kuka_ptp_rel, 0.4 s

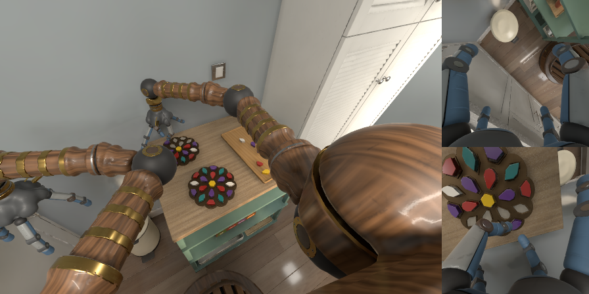R joints 22 85 -94 59 87 -84 15, 865 -154 64, 0 0 -100, 92 39 0, 25, tips 0 -22 179, 142 0 160, 0 22 179, -142 0 162. L joints -45 79 87 116 -81 -97 20, 604 328 120, 0 0 -100, 0 -100 0, 195, tips 0 110 179, 110 0 179, 0 -110 179, -110 0 179. Torso joints 344. Base. Head -32 46. Camera 107 -44 709, 59 -37 -72, -53 -85 0

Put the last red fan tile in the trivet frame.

R: PTP_REL {A1 0.01, A2 0.15, A3 0.19, A4 -0.01, A5 0.03, A6 -0.23, A7 -0.03}
R: GRIP(24.8)
R: SET_index({index_x 1.1, index_y 0.0, index_z -0.1})
R: SET_ring({ring_x -1.2, ring_y 0.0, ring_z -0.4})
